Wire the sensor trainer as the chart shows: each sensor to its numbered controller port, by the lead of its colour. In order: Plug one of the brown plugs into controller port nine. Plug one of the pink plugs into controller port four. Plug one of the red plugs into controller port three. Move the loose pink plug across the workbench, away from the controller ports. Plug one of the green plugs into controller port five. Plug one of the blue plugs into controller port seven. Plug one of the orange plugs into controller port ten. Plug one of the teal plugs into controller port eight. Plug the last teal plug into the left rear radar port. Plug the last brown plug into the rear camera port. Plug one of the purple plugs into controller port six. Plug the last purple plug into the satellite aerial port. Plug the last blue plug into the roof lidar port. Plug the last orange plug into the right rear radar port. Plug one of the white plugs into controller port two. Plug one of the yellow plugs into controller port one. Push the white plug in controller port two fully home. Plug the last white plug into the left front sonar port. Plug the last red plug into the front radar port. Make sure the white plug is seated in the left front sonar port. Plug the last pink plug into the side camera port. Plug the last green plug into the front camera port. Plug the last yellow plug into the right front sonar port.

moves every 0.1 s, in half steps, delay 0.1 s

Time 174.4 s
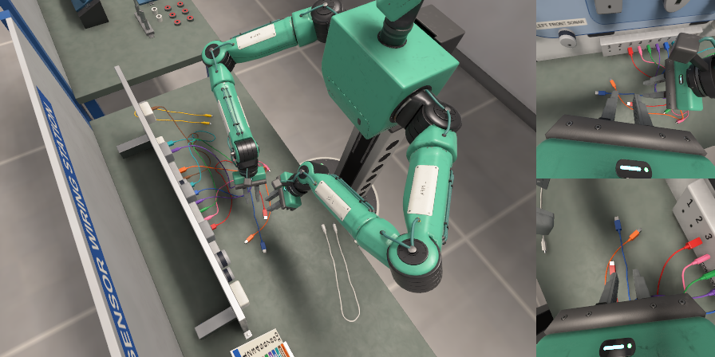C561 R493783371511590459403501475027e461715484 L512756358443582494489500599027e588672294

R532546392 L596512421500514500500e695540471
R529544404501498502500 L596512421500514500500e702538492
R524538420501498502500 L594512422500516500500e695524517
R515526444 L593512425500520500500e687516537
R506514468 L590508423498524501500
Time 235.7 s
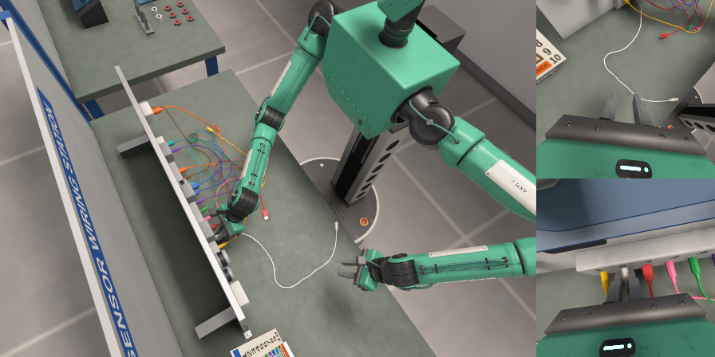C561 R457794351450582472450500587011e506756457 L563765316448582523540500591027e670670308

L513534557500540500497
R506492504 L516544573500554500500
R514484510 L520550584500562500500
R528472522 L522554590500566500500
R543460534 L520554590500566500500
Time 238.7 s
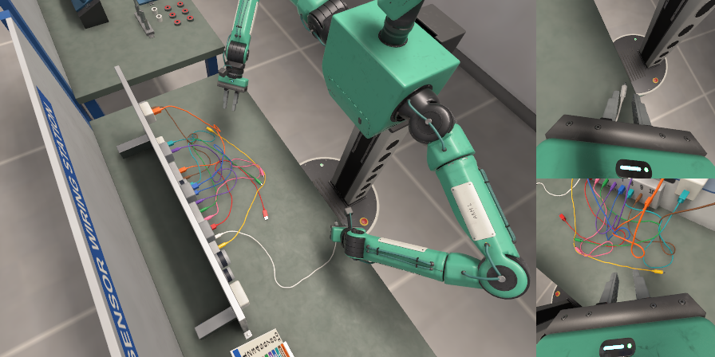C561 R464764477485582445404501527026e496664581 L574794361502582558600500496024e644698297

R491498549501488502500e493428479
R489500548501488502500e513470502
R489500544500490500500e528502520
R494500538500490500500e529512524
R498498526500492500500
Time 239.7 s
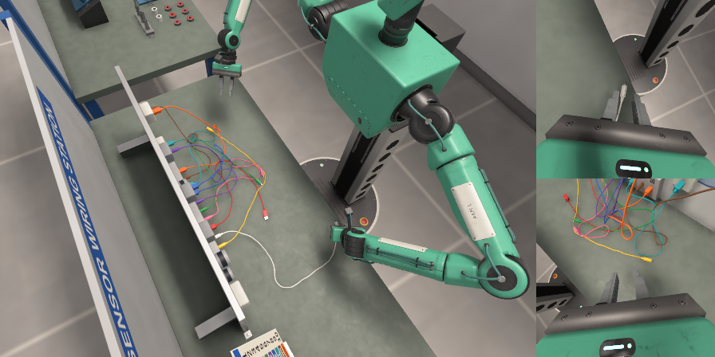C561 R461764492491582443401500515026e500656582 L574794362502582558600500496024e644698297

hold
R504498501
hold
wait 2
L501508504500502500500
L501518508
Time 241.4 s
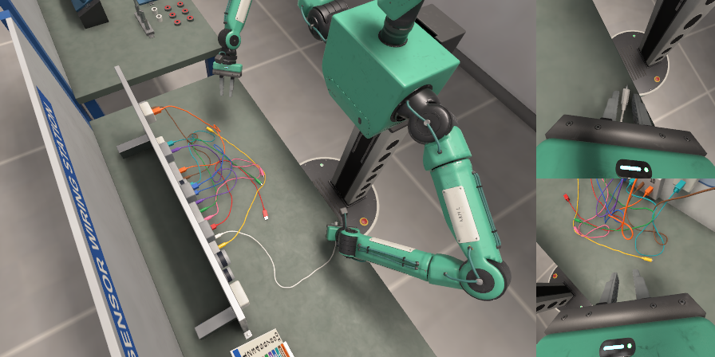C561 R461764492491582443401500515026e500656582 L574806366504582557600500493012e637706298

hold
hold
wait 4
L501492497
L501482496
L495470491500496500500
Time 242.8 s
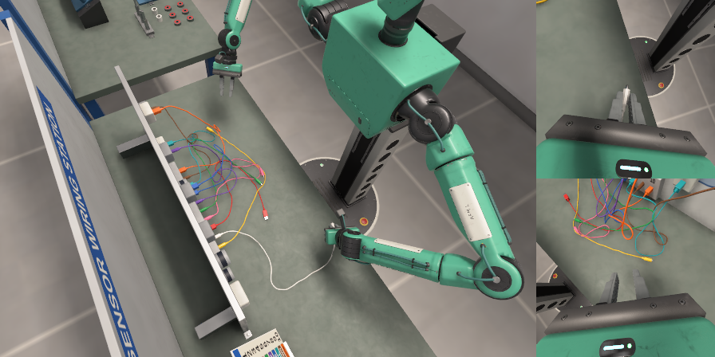C561 R461764492491582443401500515026e500656582 L561793358485582556596500527012e643699297

L422478461500434500500
L420478461501432502500
L420478461501432502500
L420478461503432501500e482506496
L420478463503432501500e478520499
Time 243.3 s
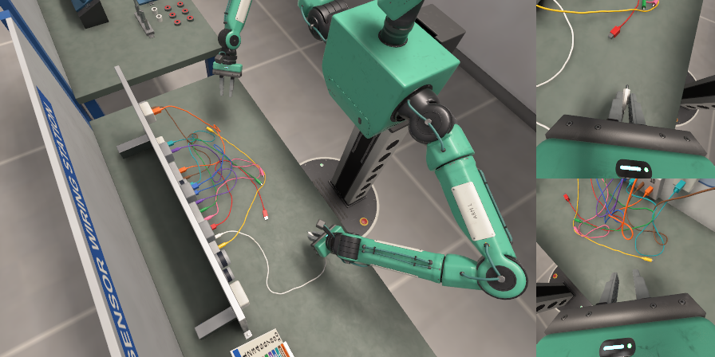C561 R461764492491582443401500515026e501656582 L539788347454581536561500579012e641699297

L422480463500432500500e480538504
L424480462500432500500e473548507
L421480459500432500500e463556508
L418480458500430500500
L419480460500430500500
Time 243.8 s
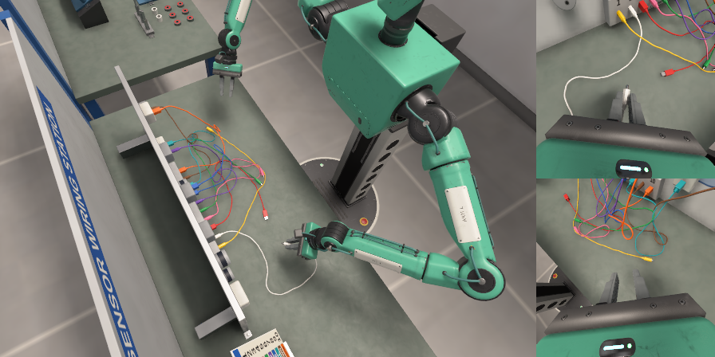C561 R461764492491582443401500515026e500656582 L516783336442581501501499600012e632713299

L419480460498432501500
L421484459498436501500
L426488461500446500500
L430494462500458500500e418538521
L437502464498474501500e429522515
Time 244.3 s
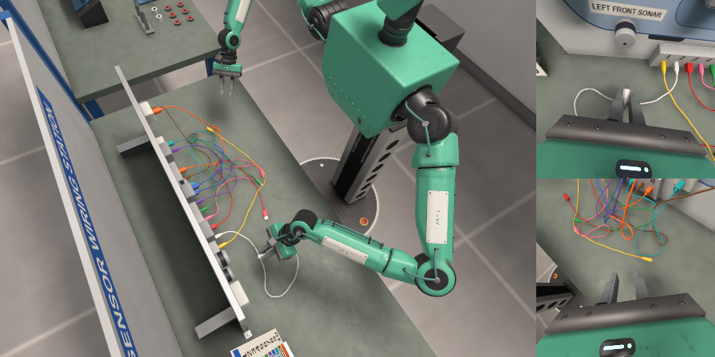C561 R461764492491582443401500515026e500656582 L497780326447581474455499589012e611728304

L446508470497488499500
L458506474500496500500
L468502481
L481500487
L491500492
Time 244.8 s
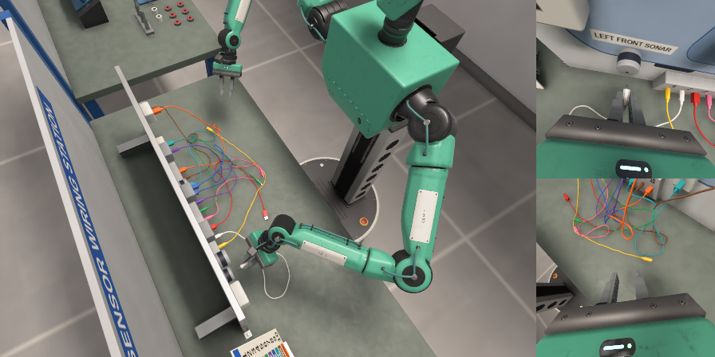C561 R461764492491582443401500515026e501656582 L485781320449581471450500587012e601730306

L497500497
hold
hold
hold
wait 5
L497498492
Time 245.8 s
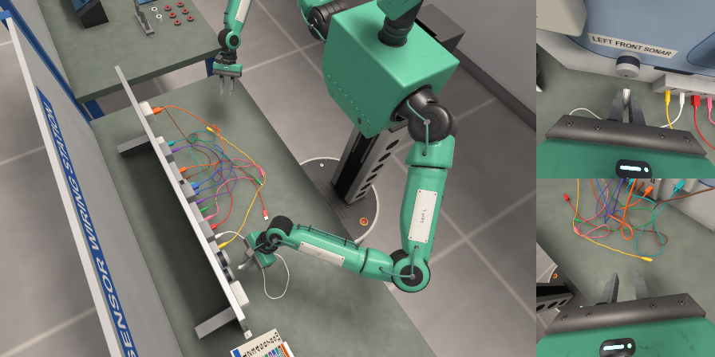C561 R461764492491582443401500515026e501656582 L485781320449581471450500587012e601730307

L491498486
L486498484
L485498486
L486496490
L489496493
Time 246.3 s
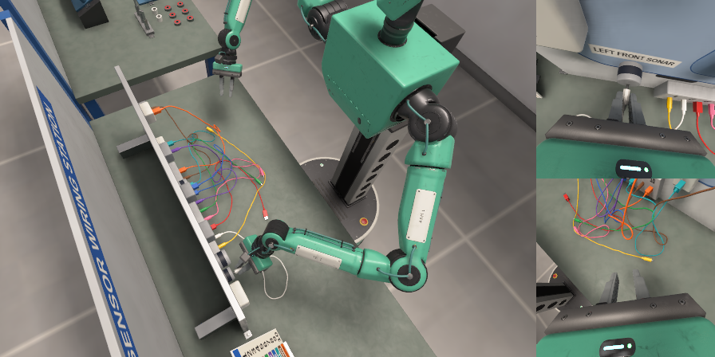C561 R461764492491582443401500515026e500656582 L481781316449581471450500587012e598730307

hold
hold
hold
L489498493
L484498489
L481498487
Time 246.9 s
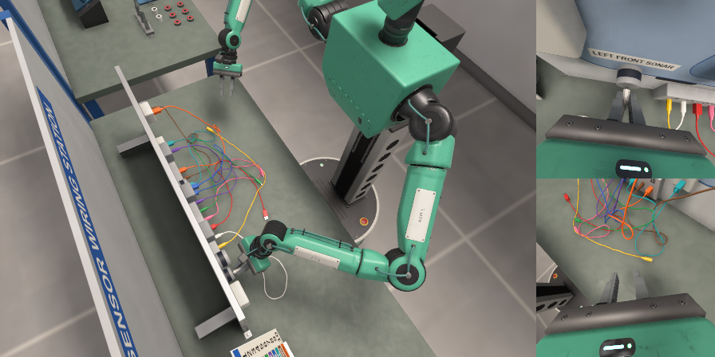C561 R461764493491582443401500515026e500656582 L480781316450582472450500587012e597730307

L478498484
L484498489
hold
hold
L494498494
L504498499
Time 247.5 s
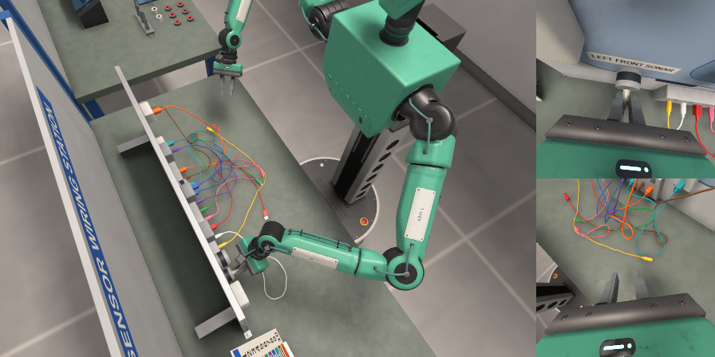C561 R461764493491582443401500515026e500656582 L479781315451582472450500587012e596730307

L504498501
L504498501
hold
hold
hold
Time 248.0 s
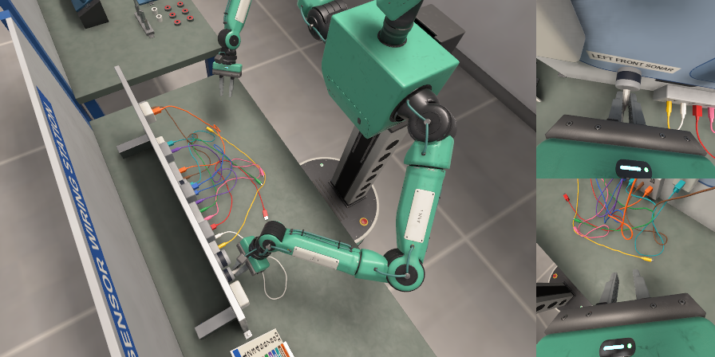C561 R461764492491582443401500515026e501656582 L479781315449581471450500587012e597730307

hold
hold
L502498499500500500512
hold
hold
hold
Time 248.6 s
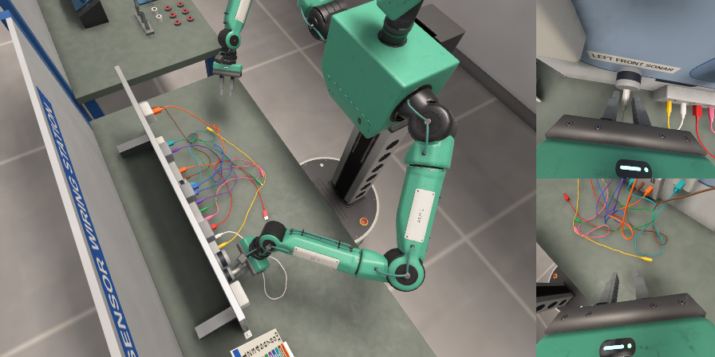C561 R461764492491582443401500515026e501656582 L479781315449581471450500587024e597730307

L502498499
L508492504
L515482508
L532472519500498500500e516488490
L547466533500494500500e524490490
L556468555500484500500e515504499
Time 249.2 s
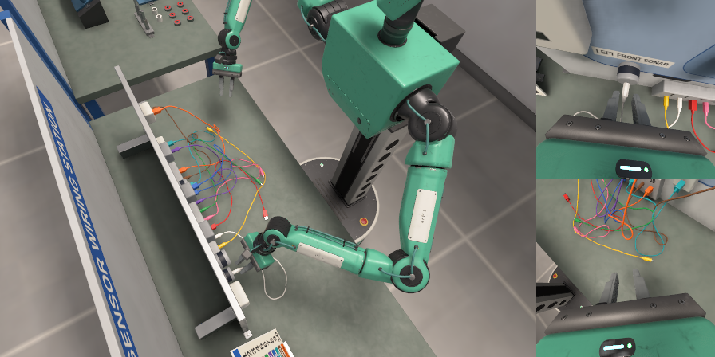C561 R461764492491582443401500515026e501656582 L486776320450581470449500586024e601728305

L558476578500472500500
L546490599500456500500
L534504613501444497503
L526510622501434497500
L523512619502432499500e401572603
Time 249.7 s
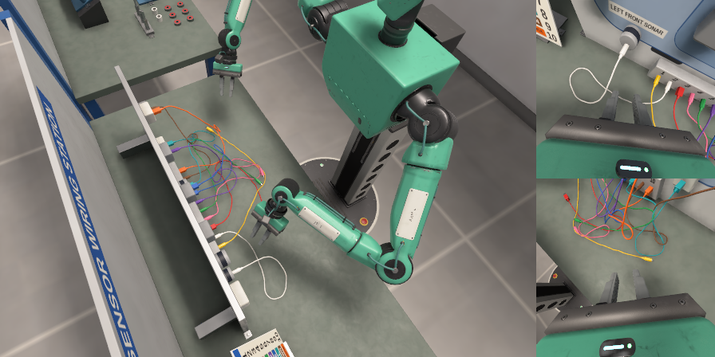C561 R461764492491582443401500515026e501656582 L497774350470582450414500551027e589743319

L517508594502448499500e422544581
L509504565500468500500e421474516
L509506546502476499500e407412468
L512506536501476497500e407400468
L511506539501474497500e415416491
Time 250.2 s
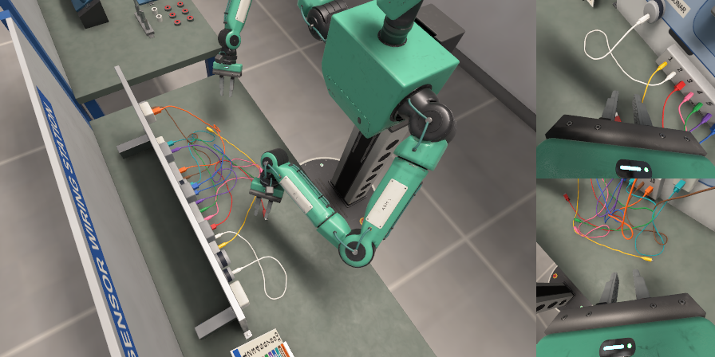C561 R461764492491582443401500515026e501656582 L500776366487581443403500522027e566734323

L511512547502472499500e420434512
L514530561502460499500e420456537
L513550565502454499500e430486557
L510562547502460499500e463518554
L506566525504472499500e492536540
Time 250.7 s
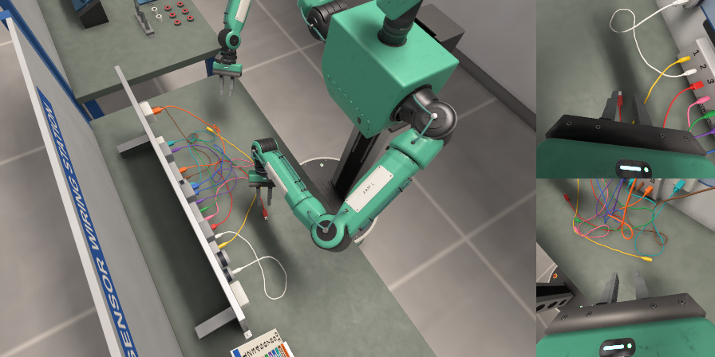C561 R461764493491582443401500515026e500655582 L502786379506581442401500490027e548727333

L505552509502484499500e502530525
L503534503501492502500e503518514
L502514499501496502500
L502502499
hold
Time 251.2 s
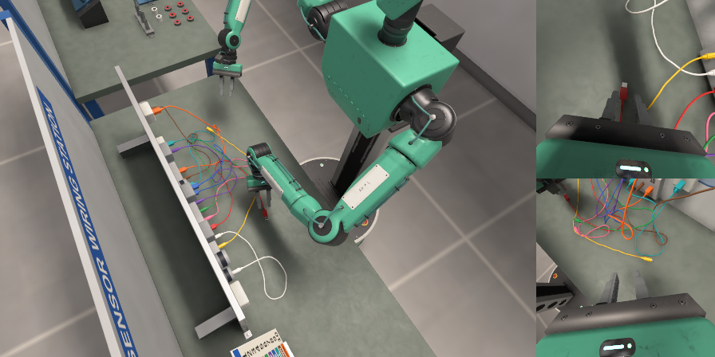C561 R461764493491582443401500515026e500655582 L502795380511582443402500481027e549731337

hold
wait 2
L503512497500498500500
L506528492500496500500
L506538487500496500500
L506542485500496500500
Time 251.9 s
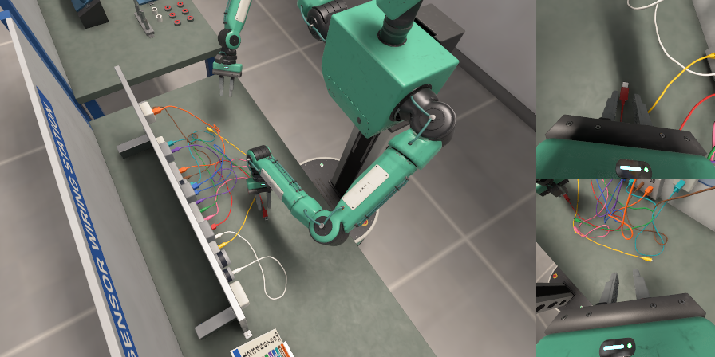C561 R461764493491582443401500515026e500655582 L503800379512582444402500479027e550734337

L505536490
L504522494
L503508497
hold
hold
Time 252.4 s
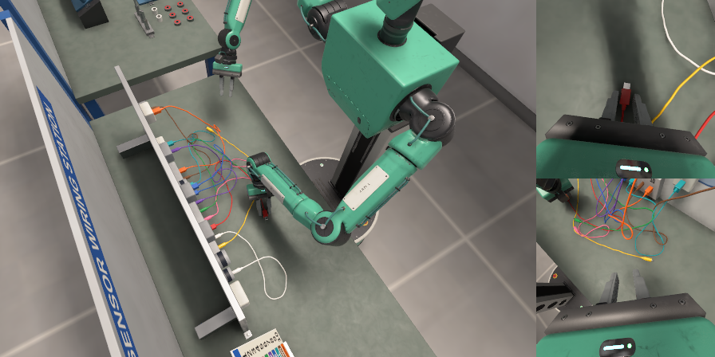C561 R461764493491582443401500515026e500655582 L503806378513582444402500478027e552736338

L502500499501500502473
hold
hold
hold
hold
hold
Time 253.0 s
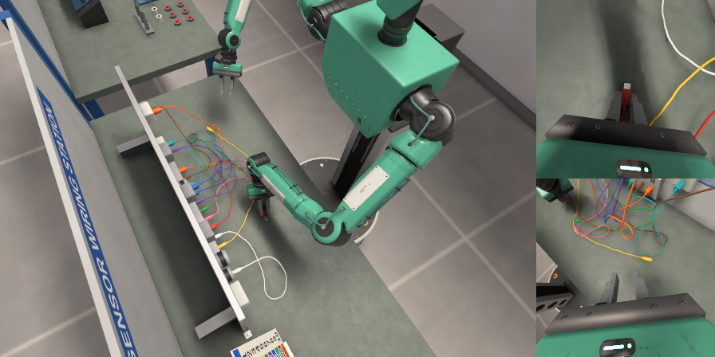C561 R461764493491582443401500515026e500656582 L504806378513582444402500478016e552736338

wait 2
L503490501e493492498
L501480504
L506466506500506500500
L513456508500512500500
L519448494500522500500
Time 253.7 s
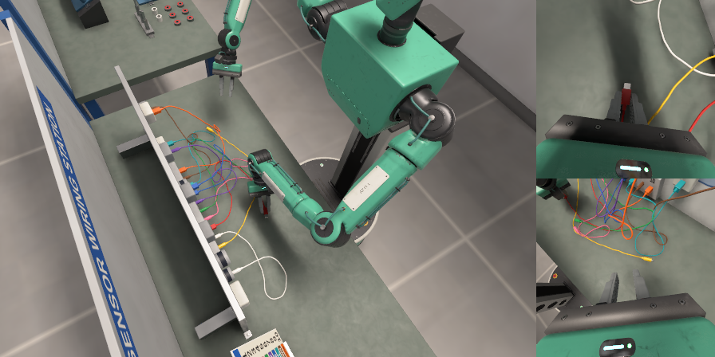C561 R461764493491582443401500515026e501655582 L505798379508582443401500485016e551733336

L523444473499532498500e511456450
L521442442499542498500e524436427
L516442417500548500500e544424410
L511440399500548500500e559414404
L508436392498548501500e576408405
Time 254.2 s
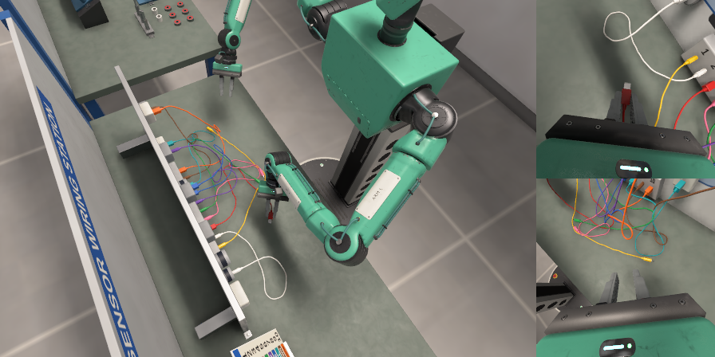C561 R461764492491582443401500515026e500656582 L508782359485582445404500527016e561715315

L507436390498548501500e593410412
L506436391500548500500e609412421
L506436391500548500500e623412432
L506436391500548500500e632418445
L506436391498548501500e637430461
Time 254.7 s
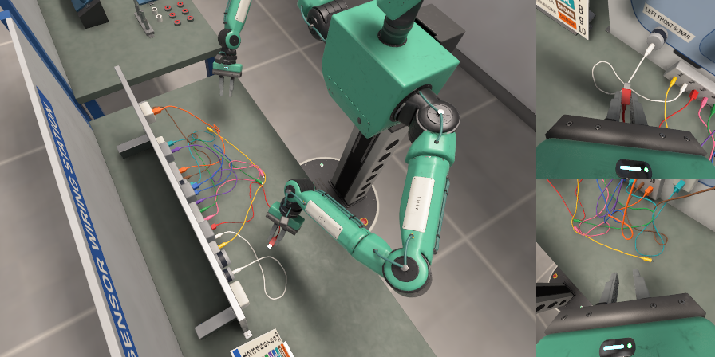C561 R461764492491582443401500515026e501656582 L509765328461582457426500567016e592691294

L502440394498548501500e631440475
L492452401501540502500e600458490
L480464416501532502500e560470497
L468482435498520501500
L458496451498510501500
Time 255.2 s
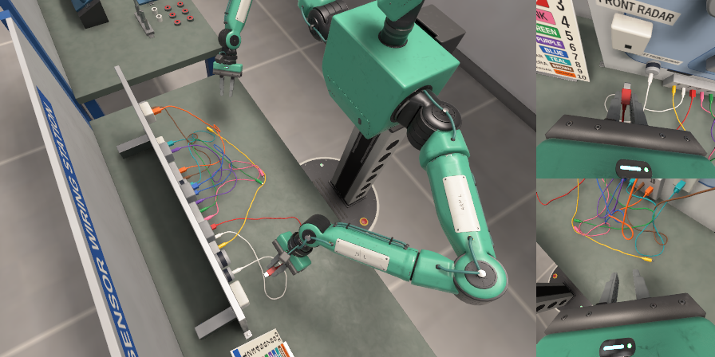C561 R461764492491582443401500515026e501656582 L504756305450581470449500586016e614680291

L457502466
L465504478500502500500
L479502488
L489498493
hold
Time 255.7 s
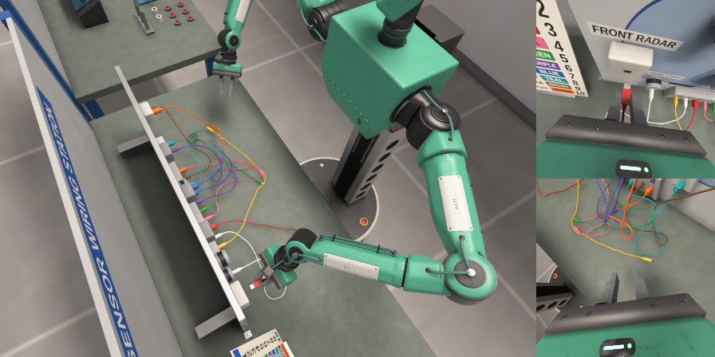C561 R461764492491582443401500515026e501656582 L497756300450581471450500587016e609681291

hold
hold
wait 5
L496498493
L487496487
L485496486
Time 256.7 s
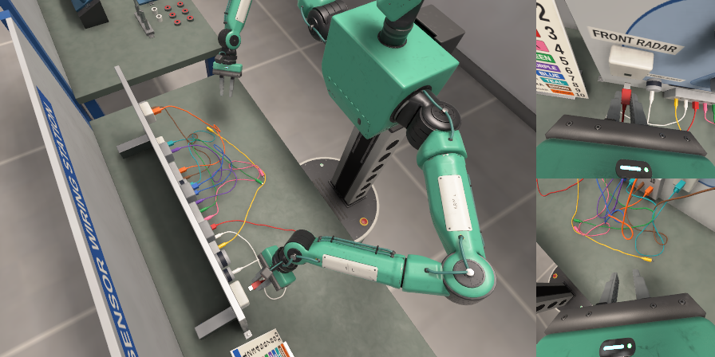C561 R461764492491582443401500515026e501656582 L495756299450582471450500587016e608681291

L484496489
L486496490
L491498492
L494498496
L495498497
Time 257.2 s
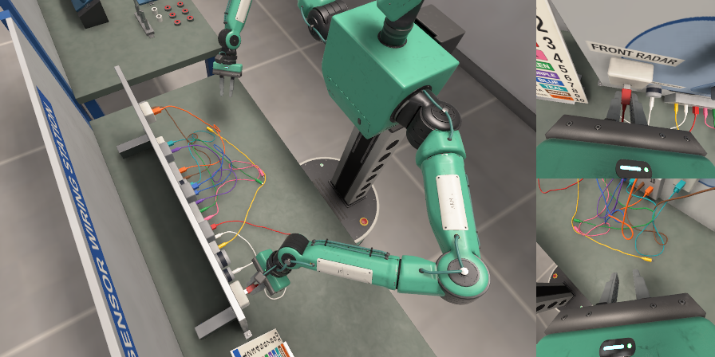C561 R461764492491582443401500515026e501656582 L492756297450582471450500587016e605681291

hold
hold
hold
L492498494e490496501
L484498491e484494501
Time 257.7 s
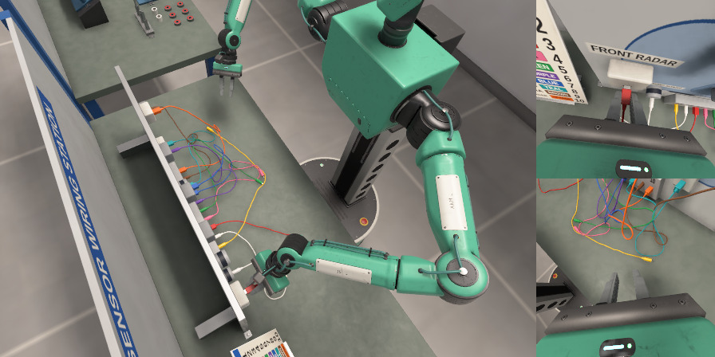C561 R461764492491582443401500515026e500656582 L492756297450582471450500587016e604680291

L479498488e482498502
L478498486e482500502
Le490498501
hold
hold
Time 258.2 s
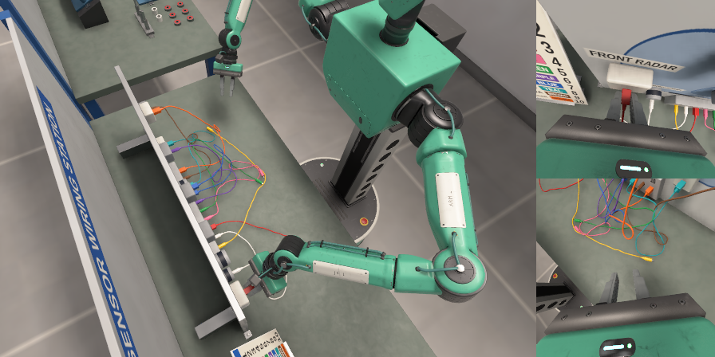C561 R461763493491582443401500515026e500656582 L490756296452583472450500587016e602679291

hold
R499500498 L494500496
L503500501
L505498503
hold
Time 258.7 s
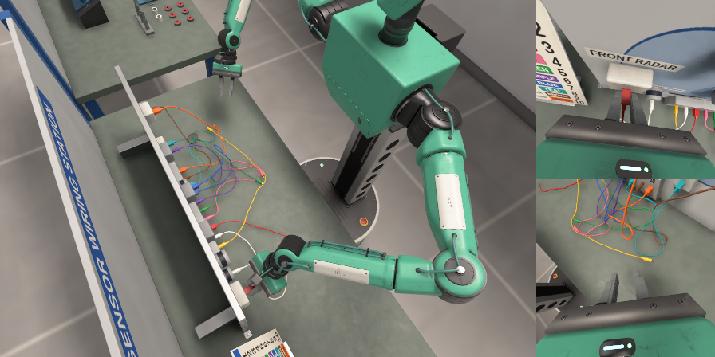C561 R461764492491582443401500515026e500656582 L490756296450582471450500587016e603679291

hold
L501498502
L501498502501500502512
hold
hold
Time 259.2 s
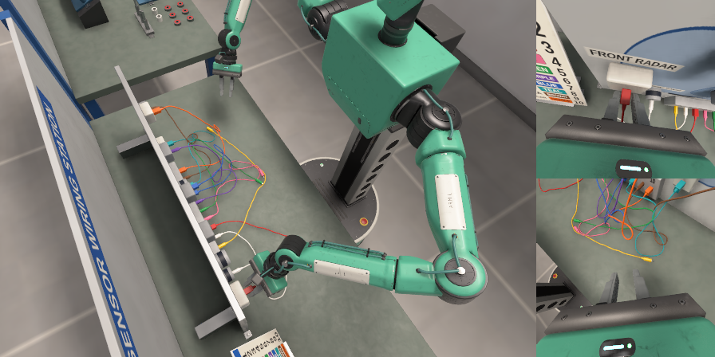C561 R461764492491582443401500515026e500656582 L490756296450581471450500587028e603680291

L502498499
hold
L508492504
L516484509
L532472519
L542468532
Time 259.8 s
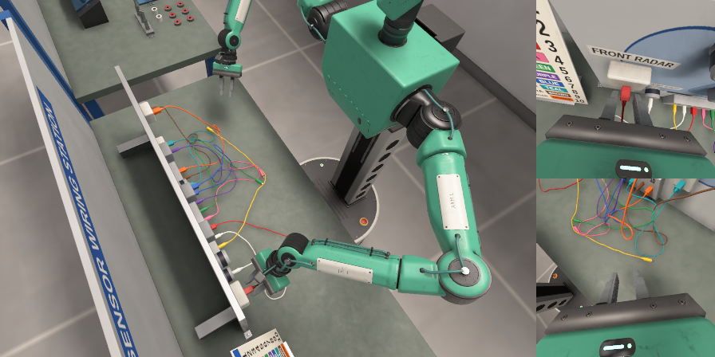C561 R461764492491582443401500515026e500656582 L494753298449581471450500587028e607679291

L541476552498500501500
L527492569499500503497
L499516580497500503500e465512501
L474536585497500505500e427520508
L460548570497500505500e419526510
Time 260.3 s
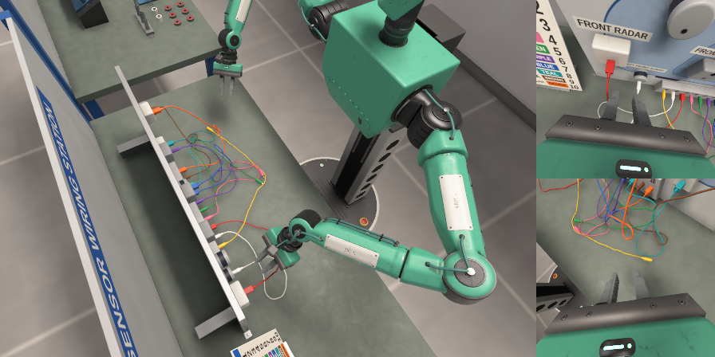C561 R461764492491582443401500515026e500656582 L495755319447579469450500587025e603681291

L461554547
L465558516499502503500
L470558493
L475556481
L478546478
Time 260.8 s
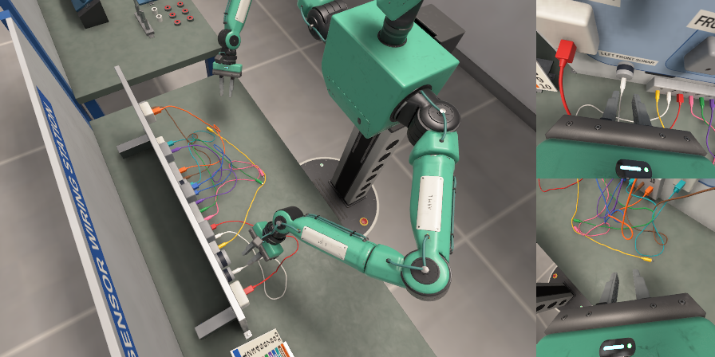C561 R461764492491582443401500515026e500656582 L486770321446578469450500587025e590690294

L486532484
L492520490e487506504
L498508494
hold
hold
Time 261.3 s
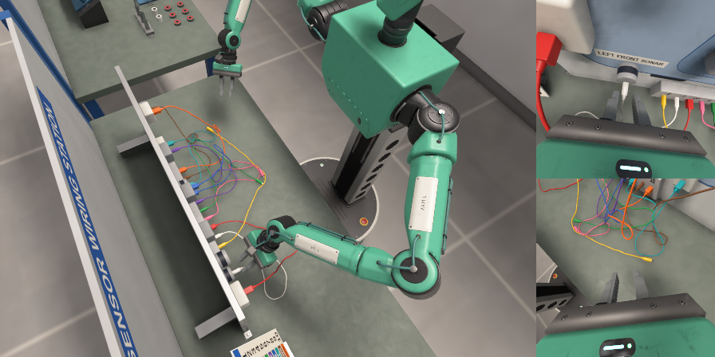C561 R461764492491582443401500515026e500656582 L484775318445578469451500587025e588692295

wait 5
L499504496
L491512492
L484520491
L482524489
L486520490
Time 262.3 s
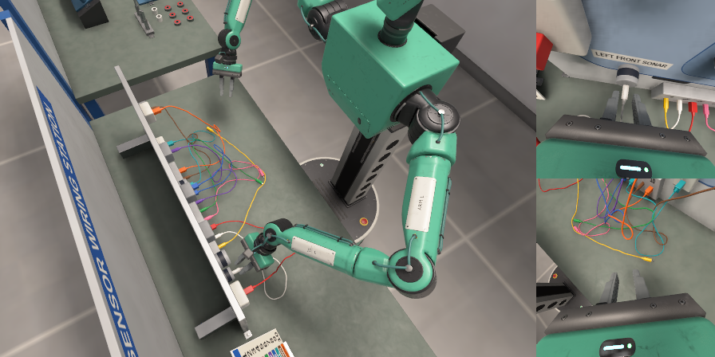C561 R461764492491582443401500515026e500656582 L480779316446578469451500587025e585694296

L491514492
L497506497
L499500498
hold
L502498499500498500475
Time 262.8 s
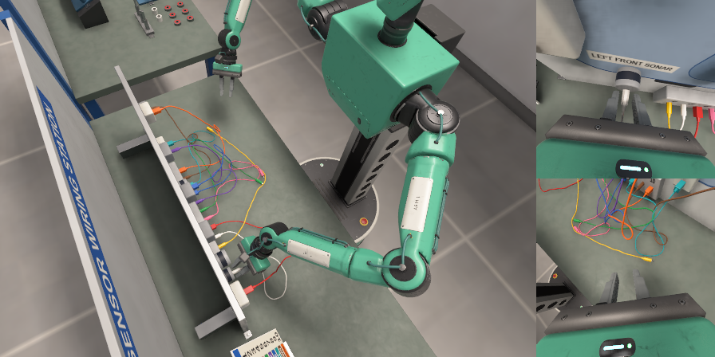C561 R461764492491582443401500515026e500656582 L479781315445578469450500587025e584696297

hold
hold
hold
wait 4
L502498499504502494500
L502496499507502489500
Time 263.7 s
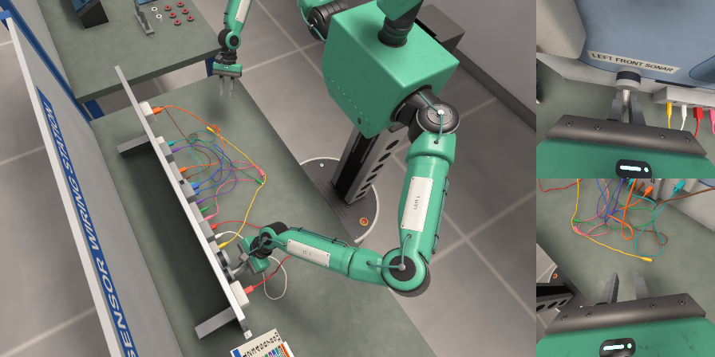C561 R461764492491582443401500515026e500656582 L479781315446578469450500587012e583695297

L497496497506500492500
L492496494e482488504
L487496492e483496506
L482496489e487500504
L481496487
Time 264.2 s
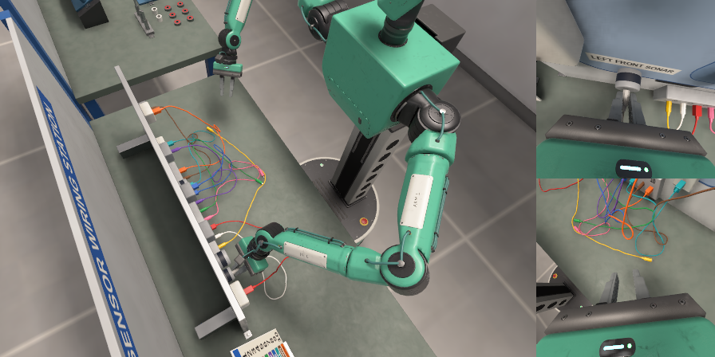C561 R461764493491582443401500515026e500656582 L479781315452583472450500587012e581692298

hold
hold
hold
L494496496
L504496501
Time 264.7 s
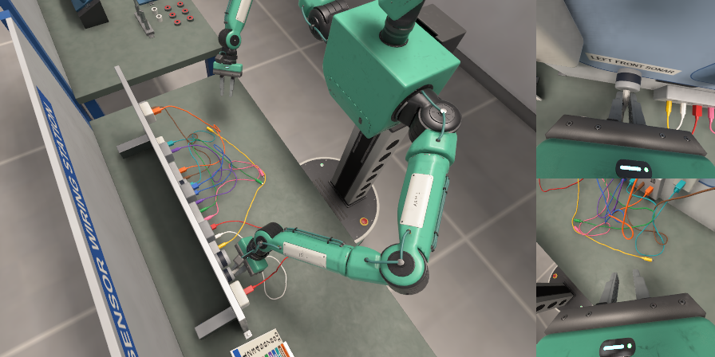C561 R461764492491582443401500515026e500656582 L479781315451583472450500587012e581692297

L505496503
hold
L503496503
hold
R504498499
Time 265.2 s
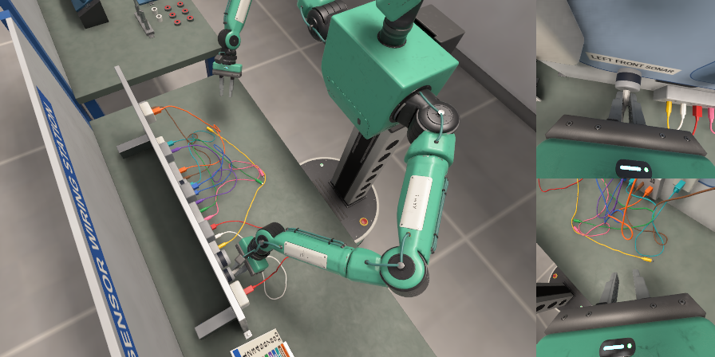C561 R461764492491582443401500515026e501656582 L479781315450582472450500587012e582693297

R509500491500498500500 L503496501
R518502477500494500500 L501496502500500500512
R529508454500490500500
R540512436500486500500
R543512433500486500500 L506496500
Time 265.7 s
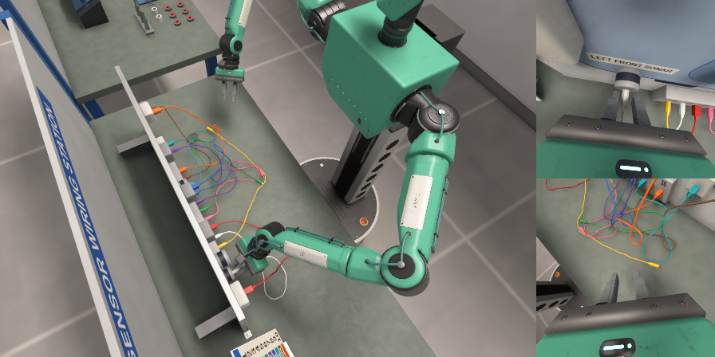C561 R467766483496582443400500507026e497664582 L479781315451582472450500587024e582693297

R540512436500488500500 L509490501
R538510437500488500500 L512486504
R544512428500484500500e537698492 L526478515
R553516413498482501500 L544468523
R559518398499480503500 L564464533
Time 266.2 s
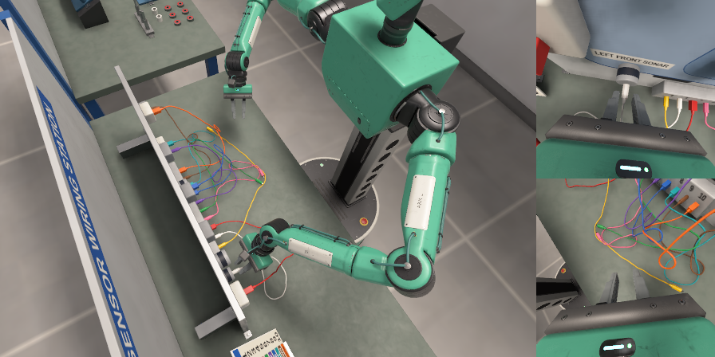C561 R478770463504582443400500494026e504710581 L484776319450582472450500587024e587690295

R562518395500478500497 L585464545500500500504e554484484
R562518395500478500500 L601468549500504500500e564484485
R561520399500478500500 L609474544500510500500e582486485
R556530410500480500500 L616482525500522500500
R547546425500482500500 L619486502500534500500
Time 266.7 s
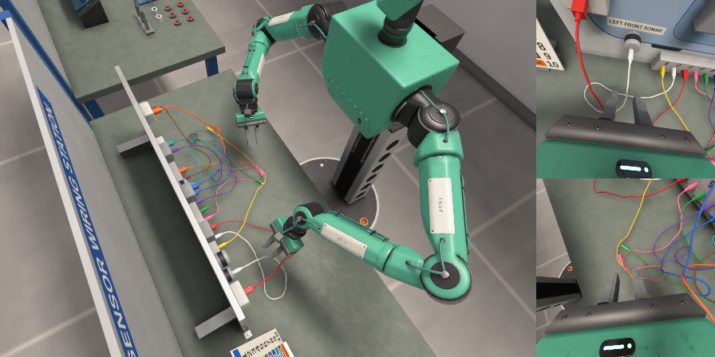C561 R493777435515582445404500474023e502743556 L511768329448582476458500591028e609686291

R535556448500484500500 L619490483499544498500
R522558472500488500500 L615490472499550498500
R510552486500492500500 L606492471500550500500
R503536497 L590492474501544502500
R501522502498498501500 L576492475500538500500
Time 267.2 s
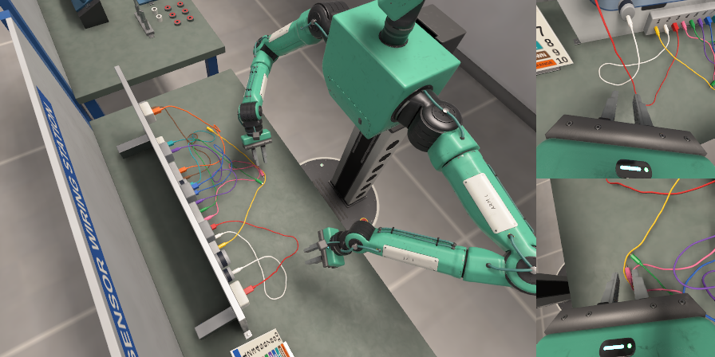C561 R499791427521582447407501464023e504751547 L541766322443582500500500600028e653681298

R499516503 L574494475500538500500
L574494475498538501500
L574494475498536501500
L560494484500530500500
L541494490500522500500
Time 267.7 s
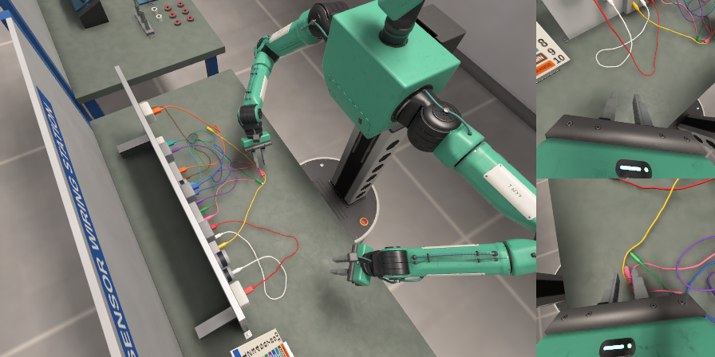C561 R498793427521582446407500463023e504751547 L560764316446582518532500595028e674680311

L522496497500512500500
hold
L501498502
hold
hold
hold
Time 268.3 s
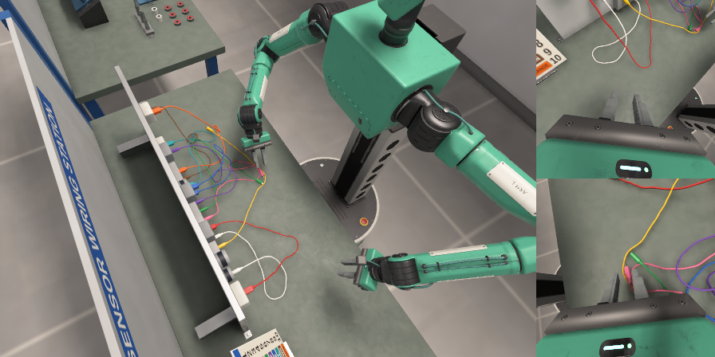C561 R498793427521582446407500463023e504751547 L563764315447582522537500593028e676680312

R501500502
R499500503 L499498504
hold
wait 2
R502512499500496500497
R503526495500492500500
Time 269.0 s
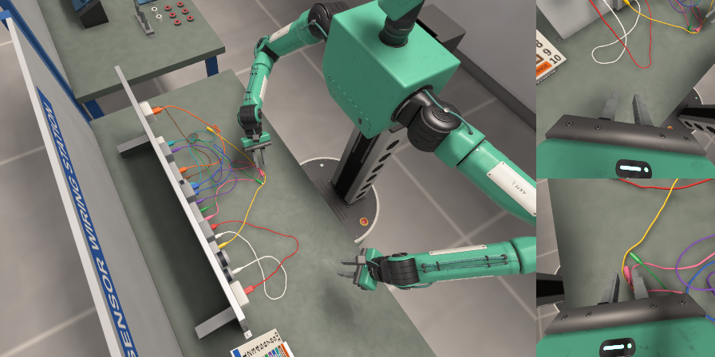C561 R498795427522582447407500462021e504752547 L563764315447582522537500593028e676680312

R503534491500492500497
R503538489500494500500
R502532493500496500500
R504520499
R503508501
